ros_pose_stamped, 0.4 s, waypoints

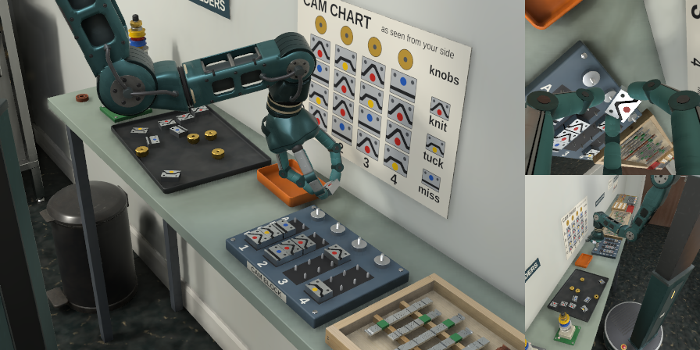R 482 94 88, 47 -14 -87, 78 -40 48, 32, tips 0 -19 148, 24 14 152, -23 13 151. Base. Camera 461 -977 729, -7 86 -50, 100 7 -1
pose: {position: {x: 0.4816, y: 0.0941, z: 0.0878}, orientation: {x: 0.819, y: 0.516, z: 0.167, w: 0.188}}
gripper: {position: 0.0322}
thumb: {thumb_x: 0.0000, thumb_y: -0.0188, thumb_z: 0.1485}
index: {index_x: 0.0242, index_y: 0.0140, index_z: 0.1518}
middle: {middle_x: -0.0230, middle_y: 0.0133, middle_z: 0.1514}
base: {forward: 0.0000, left: 0.0000, turn_left: 0.000}

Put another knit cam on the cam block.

pose: {position: {x: 0.4925, y: 0.0469, z: 0.0872}, orientation: {x: 0.915, y: 0.332, z: 0.153, w: 0.168}}
gripper: {position: 0.0172}
thumb: {thumb_x: 0.0000, thumb_y: -0.0190, thumb_z: 0.1485}
index: {index_x: 0.0109, index_y: 0.0061, index_z: 0.1463}
middle: {middle_x: -0.0103, middle_y: 0.0060, middle_z: 0.1455}
base: {forward: -0.0006, left: 0.0000, turn_left: 0.000}
